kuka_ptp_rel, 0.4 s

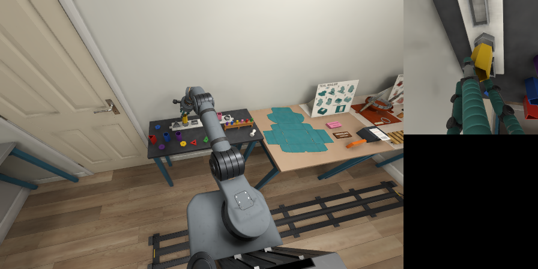R joints -12 4 74 48 8 42 42, 824 173 128, 38 25 -89, -76 -46 -45, 46. Torso joints 877. Base. Head -9 52. Camera 14 157 883, 61 -10 -79, -16 -99 0

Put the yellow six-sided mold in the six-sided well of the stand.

PTP_REL {A1 0.11, A2 -0.08, A3 1.23, A4 -0.75, A5 0.37, A6 -0.51, A7 -0.16}
GRIP(35.5)
